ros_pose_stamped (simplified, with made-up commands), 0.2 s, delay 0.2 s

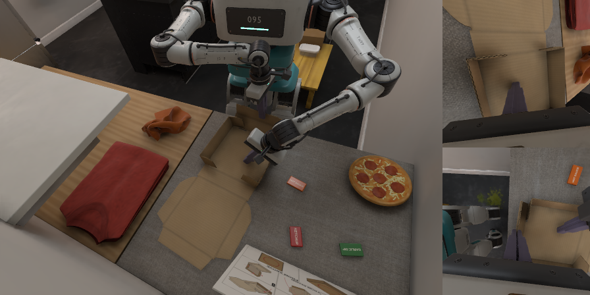R 327 80 94, -1 7 -100, 98 -21 -3, 2. L 492 63 15, -10 -47 -88, -19 -86 48, 0. Base. Camera 949 205 770, -52 -28 -81, -32 94 -11
right_pose: {position: {x: 0.3274, y: 0.0800, z: 0.0936}, orientation: {x: -0.777, y: -0.629, z: -0.018, w: 0.030}}
right_gripper: {position: 0.0021}
left_pose: {position: {x: 0.4918, y: 0.0630, z: 0.0155}, orientation: {x: 0.964, y: -0.103, z: -0.025, w: 0.246}}
left_gripper: {position: 0.0000}
base: {forward: 0.0000, left: 0.0000, turn_left: 0.000}

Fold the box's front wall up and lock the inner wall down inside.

right_pose: {position: {x: 0.3573, y: 0.0734, z: 0.0953}, orientation: {x: -0.777, y: -0.629, z: -0.015, w: 0.036}}
right_gripper: {position: 0.0004}
left_pose: {position: {x: 0.4918, y: 0.0629, z: -0.0035}, orientation: {x: 0.965, y: -0.102, z: -0.026, w: 0.241}}
left_gripper: {position: 0.0002}
